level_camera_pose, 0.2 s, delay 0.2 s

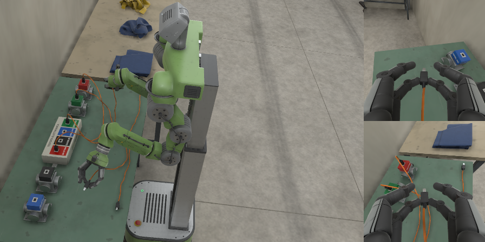R -243 1262 1616, -30 72 63, 95 17 26, 36, tips 18 -26 147, 18 26 147, -18 14 145, -18 -14 145. L -265 1319 965, -34 68 -65, -93 -14 33, 36, tips 18 26 147, 18 -26 147, -18 -15 144, -18 14 144. Base. Camera 1502, 8 68 73, 99 -12 0
R439816654470572563595517526036t500500500i500500500m500500500r500500500 L434830491466568435407486533036t500500500i500500500m500500500r500500500 B500500500

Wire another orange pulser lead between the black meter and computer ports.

R424816639468587537594526520036m500480491r500520491 L424830495467583455407479529036m500519491r500481491
